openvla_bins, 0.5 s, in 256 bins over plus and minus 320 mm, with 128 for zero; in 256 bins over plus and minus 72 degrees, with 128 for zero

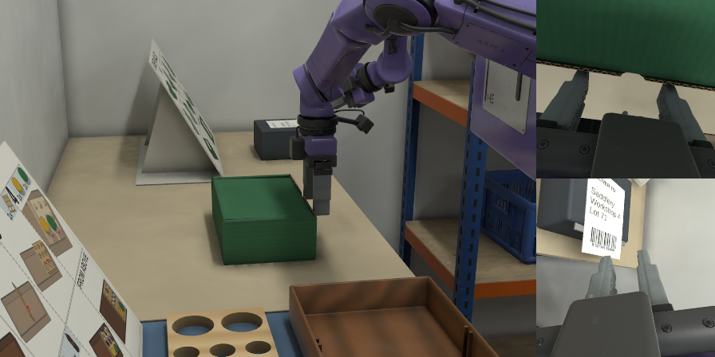R 137 -187 1782, -70 32 64, -29 -95 15, 27. L 84 38 1298, 0 96 30, -14 -29 95, 76. Base. Camera 484, 0 -96 -30

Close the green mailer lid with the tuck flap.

134 148 130 160 103 147 72 104 132 126 128 129 128 207 128 128 128
